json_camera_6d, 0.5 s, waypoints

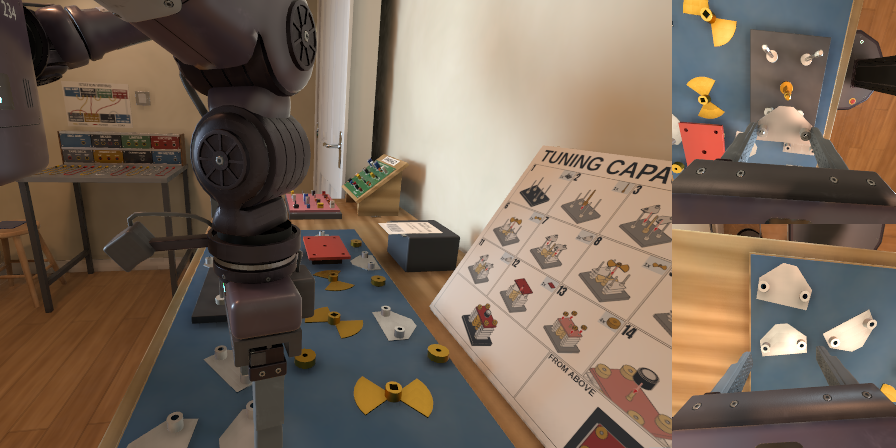R -68 150 325, -4 96 28, -35 -28 90, 84. L -154 3 616, -4 96 29, -98 1 -18, 69. Base. Camera 1148, 4 -96 -29
{"right": {"position": [-0.068, 0.150, 0.325], "rotation": [-0.937, 0.061, -0.343, -0.346, -0.280, 0.895], "gripper": 0.084}, "left": {"position": [-0.154, 0.003, 0.616], "rotation": [0.177, 0.288, -0.941, -0.983, 0.010, -0.182], "gripper": 0.069}, "base": [0.000, 0.000, 0.000]}

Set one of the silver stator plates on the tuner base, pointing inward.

{"right": {"position": [-0.068, 0.150, 0.325], "rotation": [-0.937, 0.060, -0.343, -0.346, -0.280, 0.895], "gripper": 0.084}, "left": {"position": [-0.155, 0.011, 0.618], "rotation": [0.177, 0.289, -0.941, -0.983, 0.011, -0.182], "gripper": 0.065}, "base": [0.000, 0.000, 0.000]}
